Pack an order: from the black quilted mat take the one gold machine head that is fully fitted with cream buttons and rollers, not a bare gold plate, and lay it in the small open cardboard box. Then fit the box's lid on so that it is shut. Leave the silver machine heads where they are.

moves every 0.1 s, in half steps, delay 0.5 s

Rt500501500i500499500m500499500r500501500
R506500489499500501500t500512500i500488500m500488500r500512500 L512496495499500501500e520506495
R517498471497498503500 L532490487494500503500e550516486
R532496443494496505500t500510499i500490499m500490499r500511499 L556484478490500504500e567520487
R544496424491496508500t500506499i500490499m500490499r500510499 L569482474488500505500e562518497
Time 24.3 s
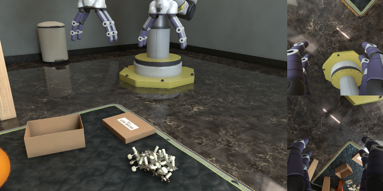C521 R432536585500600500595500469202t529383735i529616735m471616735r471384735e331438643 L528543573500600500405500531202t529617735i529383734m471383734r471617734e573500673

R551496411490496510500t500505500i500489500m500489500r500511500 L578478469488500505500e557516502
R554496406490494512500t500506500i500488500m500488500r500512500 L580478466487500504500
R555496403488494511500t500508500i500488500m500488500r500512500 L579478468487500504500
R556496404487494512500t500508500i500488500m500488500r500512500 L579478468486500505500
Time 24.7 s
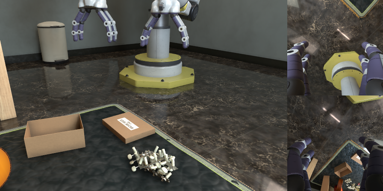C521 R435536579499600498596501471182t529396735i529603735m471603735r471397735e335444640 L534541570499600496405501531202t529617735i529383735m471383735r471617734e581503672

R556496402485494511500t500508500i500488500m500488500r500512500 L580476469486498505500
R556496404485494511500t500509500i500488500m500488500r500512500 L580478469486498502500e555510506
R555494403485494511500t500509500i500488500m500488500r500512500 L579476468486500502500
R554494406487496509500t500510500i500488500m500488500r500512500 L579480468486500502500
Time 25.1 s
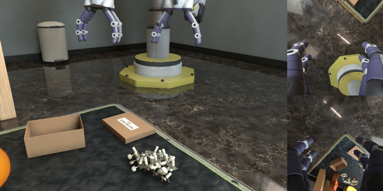C521 R444535562493599493596505474162t529403734i529591735m471591735r471410734e346455629 L548537564496599488405500531202t529617735i529383735m471383735r471617734e590505672

R554496406486494508500t500510500i500488500m500488500r500512500 L579478468484498504500
R556496404484494509500t500510500i500488500m500488500r500512500 L579478470484498504500
R556496402484494509500t500510500i500488500m500488500r500512500 L580476469484500504500e553504510
R555494403484494509500t500511500i500488500m500488500r500512500 L578478469484500504500e552502509
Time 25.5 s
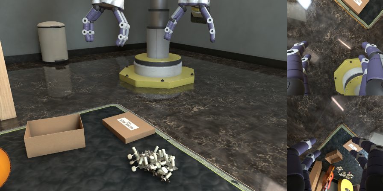C521 R457534540485598484597511478131t529416734i529574734m471574734r471427734e367465610 L566531556492597477405500531202t529617735i529383735m471383735r471617734e603508674

R555496403484494509500t500512500i500488500m500488500r500512500 L570480470486498502500e545502507
R556496404486494508500t500512500i500488500m500488500r500512500 L553486478489498502500
R554496406486492508500t500512500i500488500m500488500r500512500 L530492488
R555496403486492508500t500512500i500488500m500488500r500512500 L514496495
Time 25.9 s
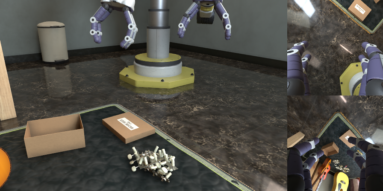C521 R468533520479595476597516480103t529429734i529559734m471559734r471442734e383466597 L582526550489594467405499531202t529617735i529383735m471383735r471617734e613509676

R553496404484492509500t500512500i500488500m500488500r500512500
R555496403484494509500t500512500i500488500m500488500r500512500
R556494404486492508500t500512500i500488500m500488500r500512500
R554496406486492508500t500512500i500495500m500495500r500505500
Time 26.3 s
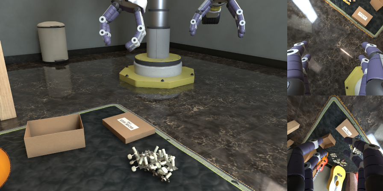C521 R479532499474591468596522483073t529445734i529544735m471544735r471456734e399465585 L593523545487591460405500531202t529617735i529383735m471383735r471617735e620509677

R552496406484492506500t500512500i500496500m500496500r500504500
R554496406484492506500t500503500i500499500m500499500r500501500e573472467
R554496406484492506500t500504498i500489497m500489497r500511497e578468469
R556496404484492506500t500505500i500499500m500499500r500501500
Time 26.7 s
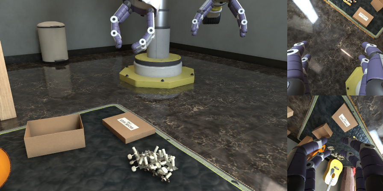C521 R490531479468586461595528485042t529461734i529529735m471529735r471471735e416461575 L594523544488591460405500530202t529617735i529383735m471383735r471617735e620509677

R555496403484492506500t500507498i500492497m500492497r500508497
R555496403486490508500t500514496i500482493m500482493r500518493
R553496410486490508500t500501500i500498500m500498500r500502500
R551496414484490506500t500504499i500496499m500496499r500504499
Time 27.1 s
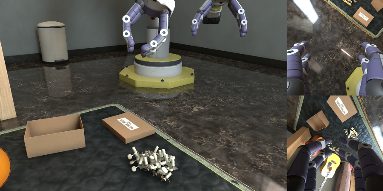C521 R500530459464581453593533486027t529471734i529523734m471523734r471477734e435454567 L594523544488591460405501530202t529617735i529383735m471383735r471617735e620509677

R544496427486492505500t500493503i500514505m500513504r500487504
R532498443489494502500
R521498467491494503500
R508500485t500499501m500503501
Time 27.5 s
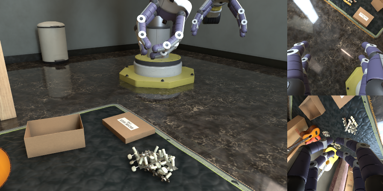C521 R510530441461576447592538487002t529482731i529510729m471511730r471489730e452448564 L594523544488591460405501530202t529617735i529383735m471383735r471617735e620509677

R502502496496496498500
hold
hold
R503502500 L500502500
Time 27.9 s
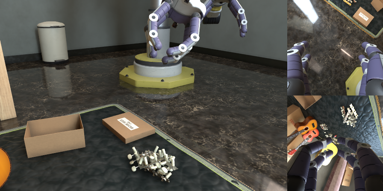C521 R518528427460570441590542488022t529476734i529523734m471524734r471477734e479438564 L594523544488591460405501530202t529617735i529383735m471383735r471617735e620509677

R500510500e497514500 L499510501e484510504
R500522500e499530501 L499522501e472522505
R499536501e496546501 L499534501e469534505
R500542500e496554501 L500540500e470540503
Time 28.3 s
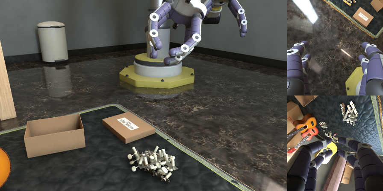C521 R518529427461569439591541488022t529476735i529524734m471524734r471476734e477439564 L594523544487591460405500530202t529617735i529383735m471383735r471617735e620509677

R499550501e499560501 L500546500e470544506
R499562501e503562503 L499558501e471544510
R499554501e499558501 L500550500e477542508
R501544501500500500500e496556498 L501544501500500500500e480542505
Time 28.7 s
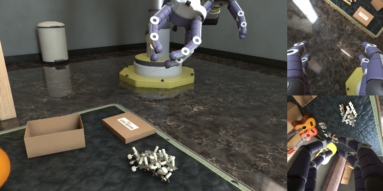C521 R518533427461570440591541489022t529476735i529524734m471524734r471476734e476445564 L594527545487591460405500531202t529617735i529383735m471383735r471617735e616513678

R501542501e493558498 L500542500e482542501
R499546501e493558498 L499546501e483542502
R499548501e492558497 L499544501e484542501
R500542500e490556495 L500538500e486542499
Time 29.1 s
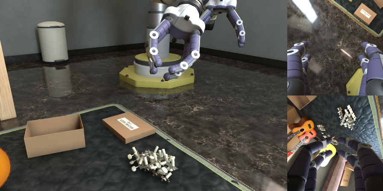C521 R518544427461570440591541489022t529476735i529524734m471524734r471476734e476457564 L594538545487591460405500531202t529617735i529383735m471383735r471617735e610521680

R500542500e493556495 L500542500e483542499
R500544500e494556497 L500542500e483542499
R500542500e493556495 L500540500e485542498
R501546501e493558495 L500544500e486544499
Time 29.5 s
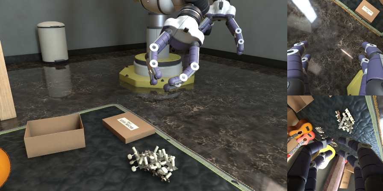C521 R518553427461570440591540489022t529476735i529524734m471524734r471476734e474468564 L594547545487591460405499531202t529617735i529383735m471383735r471617735e607530680

R500544500e493558495 L500544500e486542499
R500544500e494558497 L499544501e484540501
R499538499e493556495 L499540501e483540499
R500544500e493558495 L500544500e483542499
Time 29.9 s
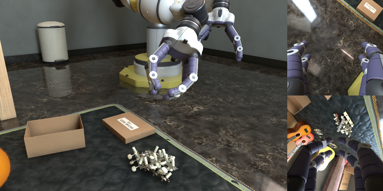C521 R518562427461570440591540489022t529476735i529524734m471524734r471476734e472480563 L594555545487591460405499531202t529617735i529383735m471383735r471617735e604539680

R499542499e493560495 L501542499e483542497
R500542500e493560495 L500542500e482542498
R500540500e493560495 L500540500e482540498
R501542499e496560496 L500542500e480540499
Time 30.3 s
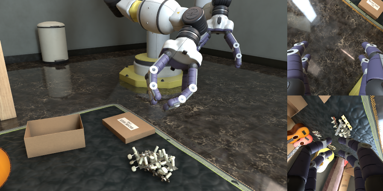C521 R518571427462570440591540489022t529476735i529524734m471524734r471476734e470492562 L594564545487591461405499531202t529617735i529383735m471383735r471617735e601547680

R500542500e496562496 L500542500e479540498
R499540499e496562496 L500540500e476540498
R500530497e493560495 L500532497e472538493
R500524497499500501500e495558494 L500526497e471536489
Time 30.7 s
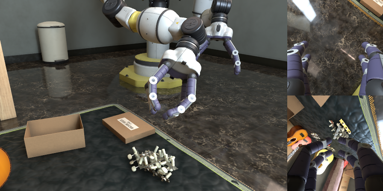C521 R518580427462570440591540489022t529476735i529524734m471524734r471476734e468505561 L594573545487591460405499531202t529617735i529383735m471383735r471617735e597556680

R497512497e499540499 L500516497e473522492
R500498494e504516502 L500504497e475506496
R502494496 L500498497499498499500
hold
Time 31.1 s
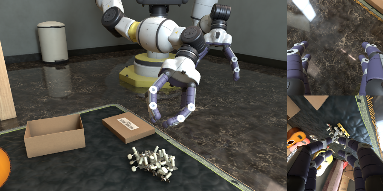C521 R519588427462570440591540489022t529476735i529524734m471524734r471476734e467518560 L594581545486591460405499531202t529617735i529383735m471383735r471617735e592564680

hold
R500504503499500501500
hold
L500502500
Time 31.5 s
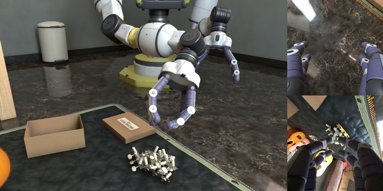C521 R518588426462570439591540489022t529476735i529524734m471524734r471476734e467523560 L594582544487591460405500531202t529617735i529383735m471383735r471617735e587567678

hold
hold
hold
hold
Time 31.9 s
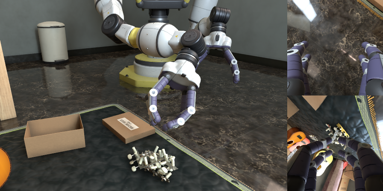C521 R518588427461569439591541489022t529476735i529524734m471524734r471476734e467523560 L594583544487591460405500530202t529617735i529383735m471383735r471617735e587567678

R500522497
R500544494
R499564493
R502564493499498499500
R500558492
R496546490 L500500500
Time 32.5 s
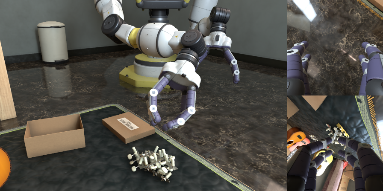C521 R518588427461569439590541488022t529476735i529524734m471524734r471476734e467523560 L594583544487591460405500530202t529617735i529383735m471383735r471617735e587567678

R495534488
R495524488
R493522490
R490518490
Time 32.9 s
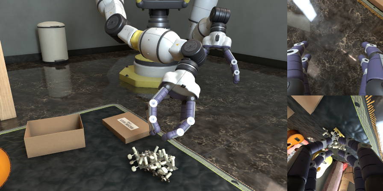C521 R518601425461569439590541488022t529476735i529524734m471524734r471476734e473522561 L594583544487591460405500530202t529617735i529383735m471383735r471617735e587567678

R495512494
hold
hold
hold
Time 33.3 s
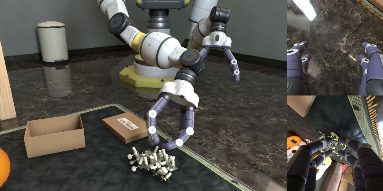C521 R517607422461569439590541489022t529476735i529524734m471524734r471476734e476521561 L594583544487591460405500530202t529617735i529383735m471383735r471617735e587567678

Rt500505500i500495500m500496500r500504500
hold
Rt500505500i500495500m500496500
Rt500505500i500495500m500496500r500504500
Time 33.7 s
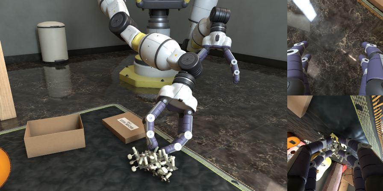C521 R516609421462569439591541489022t529476735i529524734m471524734r471476734e476520560 L594583544487591460405500530202t529617735i529383735m471383735r471617735e587567678

Rt500505500i500495500m500496500
Rt500505500i500495500m500496500r500504500
Rt500499500i500499500m500495500r500504500
Rr500504500
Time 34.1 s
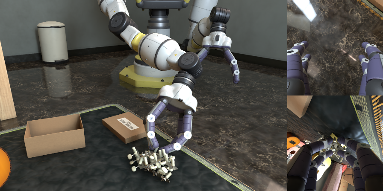C521 R516609421462569439591540489014t529480735i529520734m471521734r471479734e476520561 L594583544487591460405500530202t529617735i529383735m471383735r471617735e587567678

Rm500495500r500504500
Rm500495500r500504500
Rr500504500
Rm500497500r500504500
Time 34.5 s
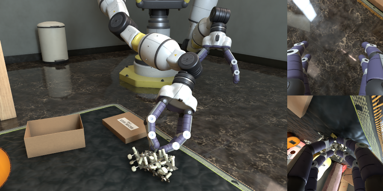C521 R516609421462569439591541489006t529484735i529516735m471516734r471483734e476520561 L594583544487591460405500530202t529617735i529383735m471383735r471617735e587567678

Rt500505498i500493497m500495497r500505498
Rt500509496i500487495m500489494r500510495
Rt500512495i500483493m500484492r500515493
hold
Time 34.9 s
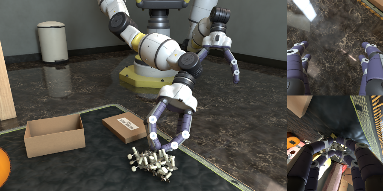C521 R516609421462569439591540489008t529482735i529516735m471511735r471487735e476520561 L594583544487591460405500530202t529617735i529383735m471383735r471617735e587567679

hold
R499498499506500495500
R497496497510500488500
R492494494513500482500
R492496494516500479500
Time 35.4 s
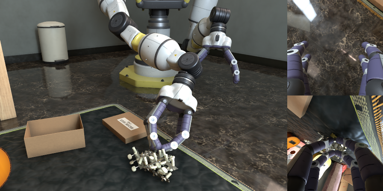C521 R516609421462569439591540489004t529484734i529514734m471510734r471489734e476520561 L594583544487591460405500530202t529617735i529383735m471383735r471617735e587567678

R495494494516500479500
R501492499515498481500
R510498507510500485500
R521500516507500490500
